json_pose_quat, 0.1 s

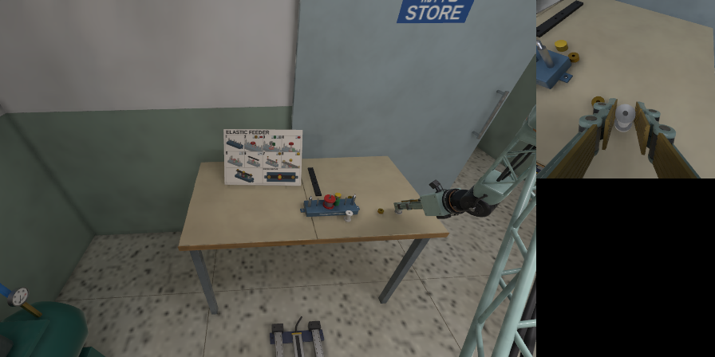R 805 -457 883, 66 16 -73, 25 -97 1, 30. Camera 65 204 1670, 78 -5 -63, -6 -100 0
{"arm": {"position": [0.805, -0.457, 0.883], "rotation": [0.043, -0.923, -0.117, -0.365], "gripper": 0.030}}

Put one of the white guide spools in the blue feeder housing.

{"arm": {"position": [0.819, -0.411, 0.909], "rotation": [0.086, -0.905, -0.219, -0.355], "gripper": 0.026}}
